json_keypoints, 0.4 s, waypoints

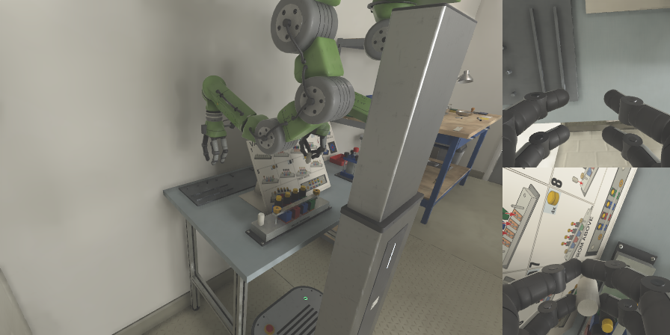R 244 -131 208, 14 -1 -99, -92 -36 -13, 0, tips 18 -10 143, 18 3 141, -18 17 145, -18 -15 146. L 424 222 202, 0 0 -100, -100 8 0, 30, tips 19 23 147, 18 -23 147, -18 -23 146, -18 23 147. Base. Camera -329 687 551, 69 -60 -40, -64 -77 4
{"right": {"points": [227.2, -130.6, 326.4, 252.9, -127.8, 208.8, 234.4, -135.0, 206.3], "thumb": [18.4, -9.8, 143.0], "index": [18.4, 3.1, 141.4], "middle": [-18.4, 17.1, 145.4], "ring": [-18.4, -15.3, 145.5]}, "left": {"points": [424.2, 221.4, 321.8, 399.5, 224.1, 201.8, 448.9, 219.9, 201.8], "thumb": [18.6, 22.7, 146.6], "index": [18.4, -22.9, 146.6], "middle": [-18.4, -22.7, 146.2], "ring": [-18.4, 23.1, 146.5]}, "base": [0.0, 0.0, 0.000]}

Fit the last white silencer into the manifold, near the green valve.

{"right": {"points": [207.2, -118.0, 259.1, 213.5, -104.2, 139.1, 201.2, -132.3, 139.1], "thumb": [18.4, -15.9, 146.1], "index": [18.4, 10.9, 145.5], "middle": [-18.4, 14.1, 145.4], "ring": [-18.4, -13.3, 145.5]}, "left": {"points": [424.7, 221.2, 321.5, 400.2, 223.8, 201.5, 449.2, 219.7, 201.5], "thumb": [18.6, 22.2, 146.5], "index": [18.4, -23.0, 146.5], "middle": [-18.4, -22.4, 145.4], "ring": [-18.4, 23.1, 146.6]}}
